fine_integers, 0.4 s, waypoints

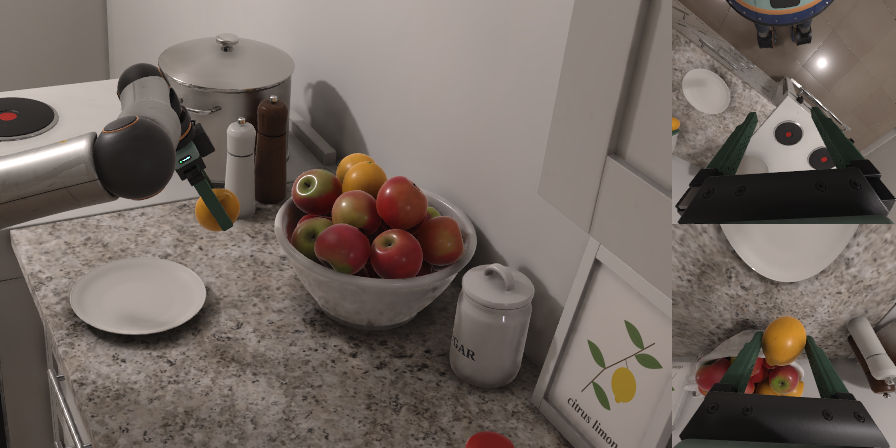R 444 -450 152, 33 -33 -88, 78 63 5, 60. L 348 -21 352, 0 0 -100, 0 100 0, 80. Camera -765 -993 920, 82 25 -51, 33 -94 7
44402,-45050,15152,11721,24033,-2217,6004,34766,-2107,35247,35,-31414,37,8000

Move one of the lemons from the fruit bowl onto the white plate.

42739,-40737,13281,15085,25752,1357,5756,34727,-2129,35275,30,-31419,35,8000
